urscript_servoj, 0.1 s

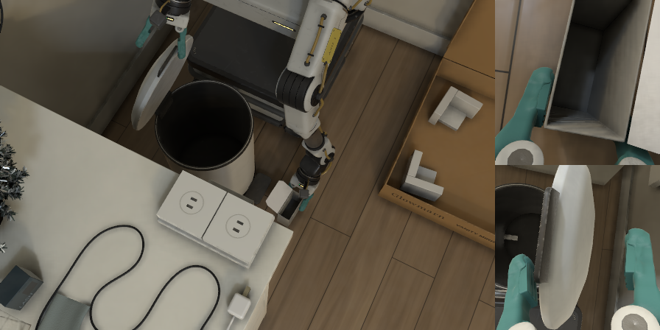R joints -20 -14 6 137 145 -33 26, 393 -85 607, 56 -10 -82, 33 -88 33, 72. L joints 1 114 -15 75 -15 -49 -161, 397 261 37, 60 -5 -80, -8 -100 0, 37. Torso joints 186. Camera 849 380 1546, -30 -18 -93, -46 89 -2
servoj([-0.3496, -0.2490, 0.1037, 2.3863, 2.5333, -0.5762, 0.4551]) # right
rq_move(0) # right
servoj([0.0192, 1.9855, -0.2702, 1.3155, -0.2540, -0.8530, -2.8142]) # left
rq_move(124) # left
set_torso([0.186])

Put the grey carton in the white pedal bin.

servoj([0.0193, 1.9848, -0.2703, 1.3157, -0.2552, -0.8519, -2.8131]) # left
rq_move(87) # left
